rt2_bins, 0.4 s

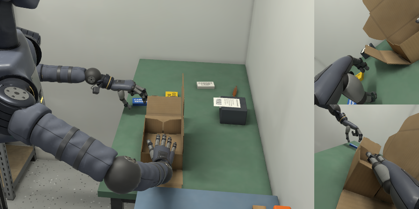R 498 12 811, -1 54 -84, 35 79 50, 30, tips 57 104 74, 27 143 96, 4 153 102, -18 145 97, -40 123 84. L 483 361 869, 48 -11 -87, -84 20 -50, 61, tips 15 -10 124, 24 -84 125, 6 -86 125, -10 -40 66, -22 -39 59. Base. Camera 240 -1197 1785, 18 84 -50, 98 -20 2

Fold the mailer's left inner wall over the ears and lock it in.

0 128 128 128 128 128 128 176 128 128 128 128 128 128 128 128 128 128 128 128 128 128 128 198 112 122 128 127 128 93 128 129 128 128 127 128 128 128 128 128 128 128 128 128 128 128 128 128
